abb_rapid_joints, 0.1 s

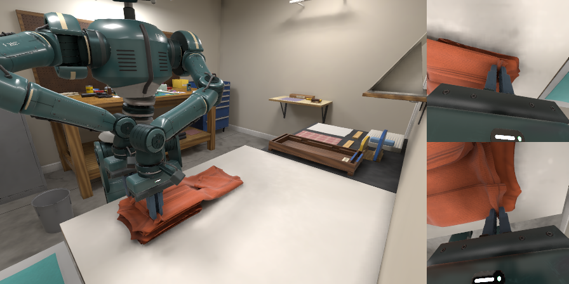R joints 80 39 -125 125 -122 63 -89, 283 -152 66, 0 0 -100, 8 -100 0, 7. L joints 66 -15 -98 54 -109 76 78, 422 -138 65, 0 1 -100, 9 -100 -1, 8. Torso joints 500. Base. Camera 850 -313 430, -71 61 -35, 65 76 1
T_ROB_R: MoveAbsJ [80.4,39.5,-125.0,124.8,-122.4,62.5,-88.6], vmax, fine, tool0;
T_ROB_R: g_MoveTo 7.4;
T_ROB_L: MoveAbsJ [65.9,-14.7,-97.5,54.2,-108.8,76.2,77.8], vmax, fine, tool0;
T_ROB_L: g_MoveTo 7.7;
Set_torso [500.0];
Set_base [0.0,0.0,0.0];

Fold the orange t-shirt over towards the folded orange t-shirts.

T_ROB_R: MoveAbsJ [80.2,39.6,-124.9,124.7,-122.6,62.6,-88.7], vmax, fine, tool0;
T_ROB_R: g_MoveTo 6.6;
T_ROB_L: MoveAbsJ [65.7,-14.9,-97.6,53.6,-108.9,76.0,77.5], vmax, fine, tool0;
T_ROB_L: g_MoveTo 6.1;
Set_torso [499.1];
Set_base [-0.2,0.0,0.0];
